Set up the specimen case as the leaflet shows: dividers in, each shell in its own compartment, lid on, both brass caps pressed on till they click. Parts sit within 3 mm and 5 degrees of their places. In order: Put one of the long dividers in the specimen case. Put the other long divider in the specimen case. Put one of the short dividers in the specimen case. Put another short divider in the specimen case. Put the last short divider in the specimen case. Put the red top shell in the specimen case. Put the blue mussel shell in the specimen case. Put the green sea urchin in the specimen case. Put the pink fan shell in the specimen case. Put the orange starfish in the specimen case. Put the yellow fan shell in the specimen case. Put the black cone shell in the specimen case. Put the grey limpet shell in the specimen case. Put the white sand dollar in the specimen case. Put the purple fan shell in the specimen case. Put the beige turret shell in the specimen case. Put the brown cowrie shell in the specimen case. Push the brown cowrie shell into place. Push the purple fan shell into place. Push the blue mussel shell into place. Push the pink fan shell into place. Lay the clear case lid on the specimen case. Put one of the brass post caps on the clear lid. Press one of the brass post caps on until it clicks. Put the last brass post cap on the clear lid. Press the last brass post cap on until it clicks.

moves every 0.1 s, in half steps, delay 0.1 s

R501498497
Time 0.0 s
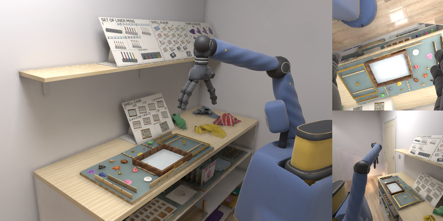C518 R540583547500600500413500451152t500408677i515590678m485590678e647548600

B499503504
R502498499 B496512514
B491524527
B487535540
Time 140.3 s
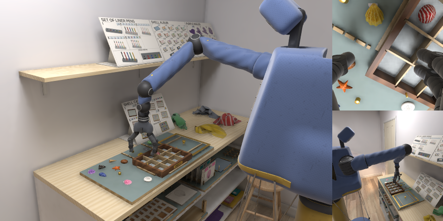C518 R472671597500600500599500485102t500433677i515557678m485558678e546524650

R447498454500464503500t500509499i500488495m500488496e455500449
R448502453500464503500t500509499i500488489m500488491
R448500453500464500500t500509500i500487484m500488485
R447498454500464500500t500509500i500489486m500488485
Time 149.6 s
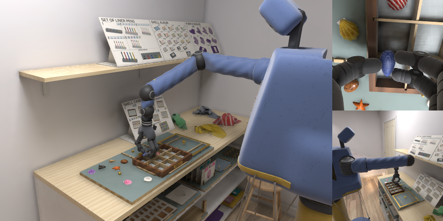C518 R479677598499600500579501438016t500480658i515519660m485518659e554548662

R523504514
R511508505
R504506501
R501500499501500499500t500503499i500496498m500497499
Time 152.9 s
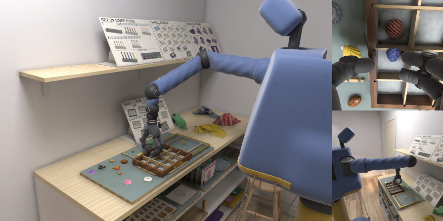C518 R484677609500600500576500435038t500469659i515530660m485530660e562547668

R490500623500510500500
R488498628501512501500
R488496625501512501500e530496518
R488496616503510500500e524498515
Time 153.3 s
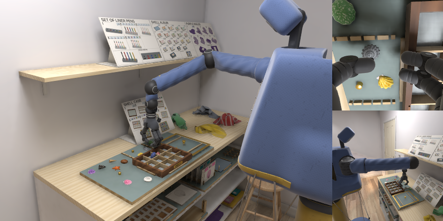C518 R481677635500600499571499430037t500469659i515529660m485529660e572547674

R489498598503508500500e516504510
R494510564e509512505
R496514533501504501500
R500512508
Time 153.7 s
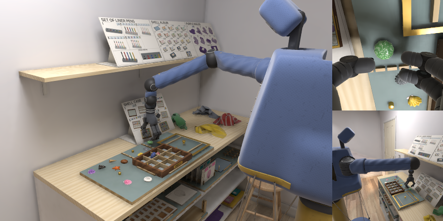C518 R479678656500600499567499426037t500469659i515529660m485529660e576547677

hold
hold
hold
R503506497
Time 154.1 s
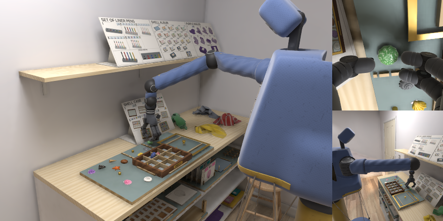C518 R479680657500600500566500425037t500469659i515529660m485529660e576548677

R503514497
R503522497
R503524497
R503520497
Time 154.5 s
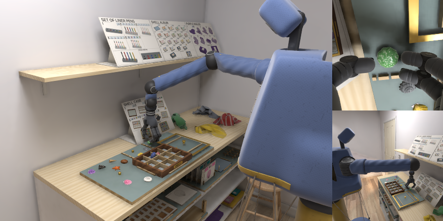C518 R480683657500600500566500425037t500469659i515529660m485529660e575550677

R500512497
hold
hold
hold
